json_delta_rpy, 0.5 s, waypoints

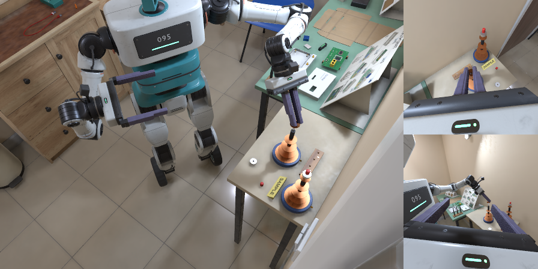R 367 -91 396, 3 100 -7, 97 -5 -24, 128. L 538 319 232, 62 4 -78, 6 -100 0, 13. Base. Camera 1034 -142 1074, -56 14 -82, 36 93 -8

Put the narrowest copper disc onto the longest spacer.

{"right": {"position": {"x": 0.5, "y": 0.1, "z": -0.3}, "rotation": {"roll": 0.0, "pitch": 0.0, "yaw": -0.1}}, "left": {"position": {"x": 0.1, "y": 0.2, "z": -21.7}, "rotation": {"roll": -0.1, "pitch": 0.3, "yaw": -0.8}, "grip": 0.00}, "base": {"forward": -0.1, "left": 0.0, "turn_left": 0.0}}
